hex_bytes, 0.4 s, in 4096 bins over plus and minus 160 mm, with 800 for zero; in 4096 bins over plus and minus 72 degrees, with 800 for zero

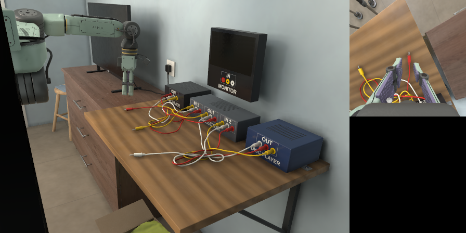R -191 362 1165, -6 100 -6, -3 6 100, 27. Base. Camera 458, 1 38 92, 100 -2 0

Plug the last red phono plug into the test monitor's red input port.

8138138397FF7FF7CEC55800800800
